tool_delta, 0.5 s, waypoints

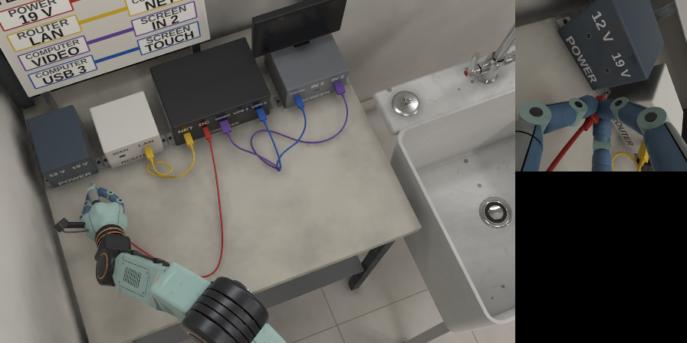R -337 1376 484, -37 50 78, 68 -43 60, 3, tips 0 -12 145, 3 1 144, -11 8 145. Base. Camera 1454, 1 93 36, 100 -1 0

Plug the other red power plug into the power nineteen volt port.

R505492535495497503497t499508496i499500500m509490494
